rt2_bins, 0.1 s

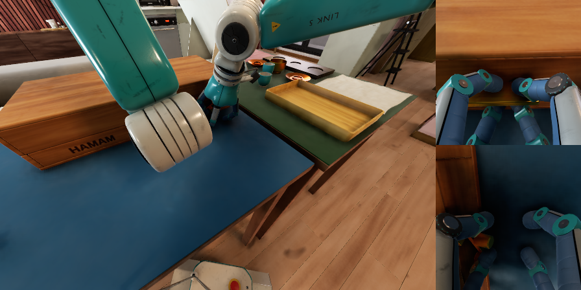R 508 67 22, 28 24 -93, -96 12 -26, 42, tips 0 -28 123, 28 0 123, 0 27 123, -27 0 123. L 427 202 67, 72 58 -39, 66 -39 64, 9, tips 0 14 120, 16 0 121, 0 -8 124, -8 0 124. Base. Head 8 45. Camera 158 11 253, 70 10 -71, 14 -99 0

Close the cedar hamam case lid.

0 128 128 128 128 128 128 171 128 128 128 128 128 128 128 128 128 128 128 128 128 128 128 128 128 128 255 128 128 128 128 128 128 128 128 128 128 128 128 128 128 128 128 128
